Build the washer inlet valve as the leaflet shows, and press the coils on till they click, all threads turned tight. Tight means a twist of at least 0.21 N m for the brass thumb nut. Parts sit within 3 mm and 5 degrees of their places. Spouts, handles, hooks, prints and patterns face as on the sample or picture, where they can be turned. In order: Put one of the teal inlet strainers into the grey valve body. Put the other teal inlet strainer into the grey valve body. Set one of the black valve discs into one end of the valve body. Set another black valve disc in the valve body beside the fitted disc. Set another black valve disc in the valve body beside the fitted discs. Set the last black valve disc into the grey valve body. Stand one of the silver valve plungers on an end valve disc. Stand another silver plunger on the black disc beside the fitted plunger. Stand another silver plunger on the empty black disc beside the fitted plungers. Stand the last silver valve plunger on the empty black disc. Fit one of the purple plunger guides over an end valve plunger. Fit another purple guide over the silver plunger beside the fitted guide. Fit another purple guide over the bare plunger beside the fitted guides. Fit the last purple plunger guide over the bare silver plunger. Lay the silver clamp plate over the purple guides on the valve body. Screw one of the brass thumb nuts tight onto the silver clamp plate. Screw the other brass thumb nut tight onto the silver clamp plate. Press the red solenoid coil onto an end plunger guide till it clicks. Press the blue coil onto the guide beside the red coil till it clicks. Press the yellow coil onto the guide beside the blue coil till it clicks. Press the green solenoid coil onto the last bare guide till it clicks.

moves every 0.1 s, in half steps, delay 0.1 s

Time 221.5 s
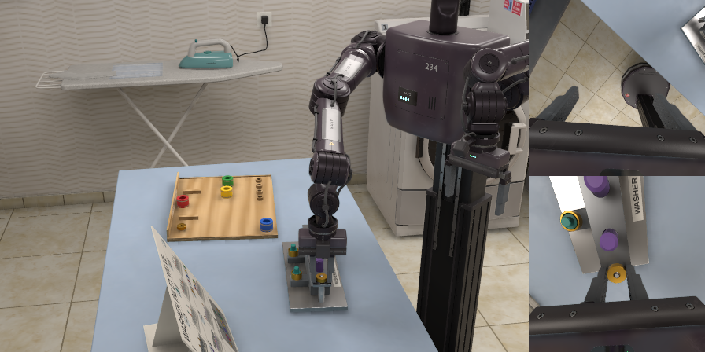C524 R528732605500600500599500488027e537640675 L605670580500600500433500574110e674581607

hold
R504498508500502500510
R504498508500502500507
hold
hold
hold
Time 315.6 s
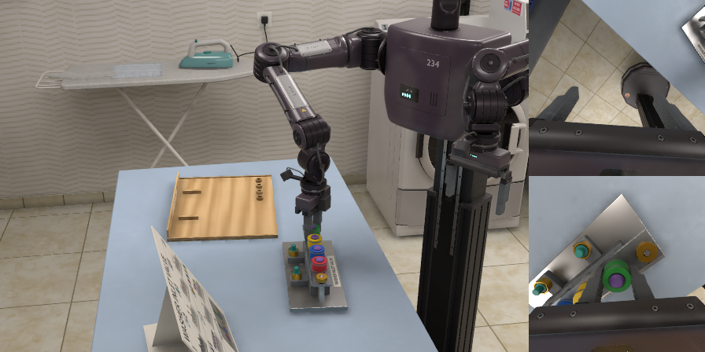C524 R526732659500600500554500584036e498629719 L606670580500600500433500574110e673580606

R498504502
R500498502
R500496502
hold
hold
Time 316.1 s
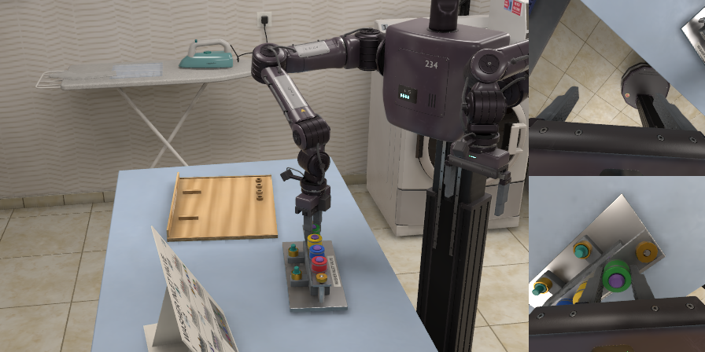C524 R526732659500600500554500584036e498629719 L605670580500600500432500574110e674580606

R500496502500500500510
R500496502500500500509
hold
hold
hold
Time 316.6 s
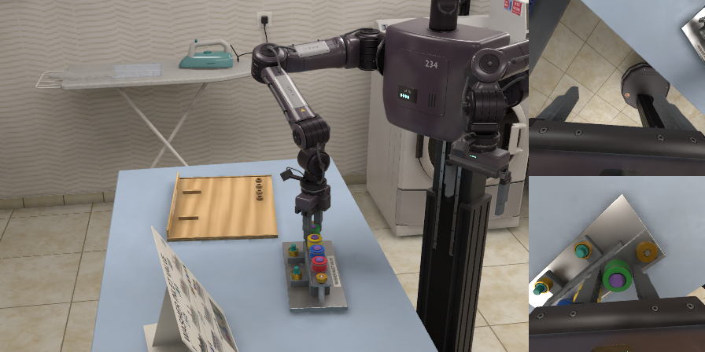C524 R525731659500600500554500584046e498629719 L605669580500600500433500574110e674580606

hold
R500492504e500490498
R500480504
R502466504
R504454504
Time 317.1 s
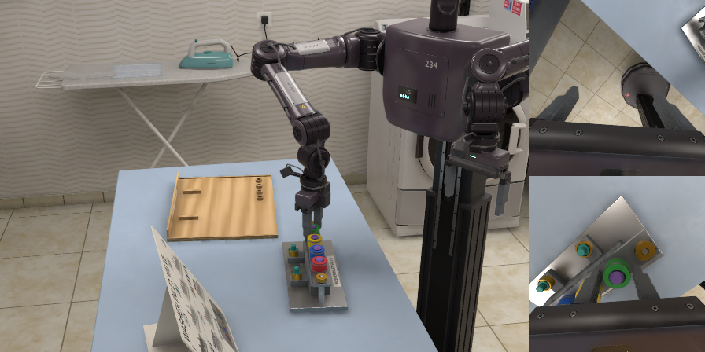C524 R525727659500600500554500584045e498626720 L605670580500600500433500574110e674580606

R517448517500500500515
R534446532
R547452545e499464516
R551462547e501458510
R546478543e502474506
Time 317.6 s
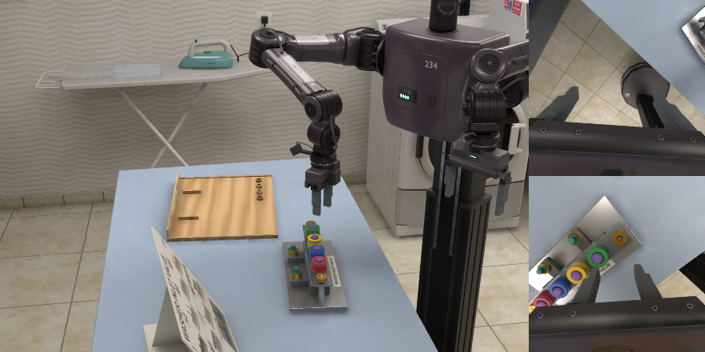C524 R535714668500600500554501584061e497617724 L605670580500600500433500574110e674580606

R532496530e498494504
R517504517
R508504508
hold
hold
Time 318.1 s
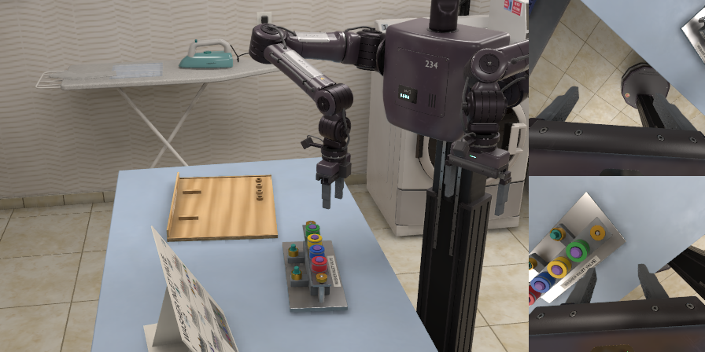C524 R540714672500600500554500584060e497616725 L605670580500600500433500574110e674580606

hold
hold
hold
hold
hold
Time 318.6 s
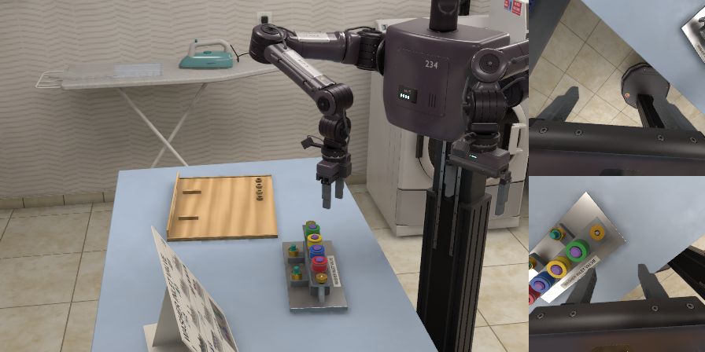C524 R540714672500600500554500584060e497616724 L605670580500600500433500574110e674580606

hold
hold
hold
hold
hold
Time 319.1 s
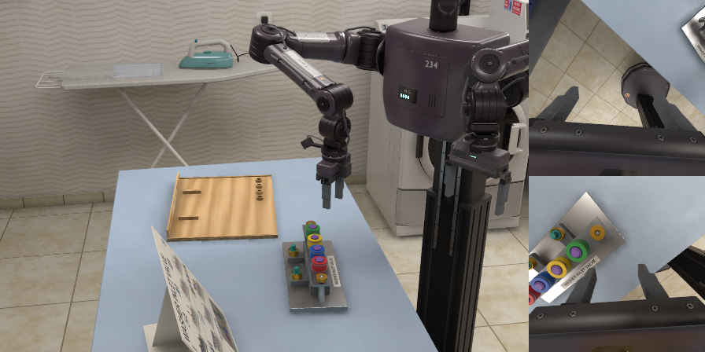C524 R540714672500600500554500584060e497616724 L605670580500600500433500574110e674580606

done
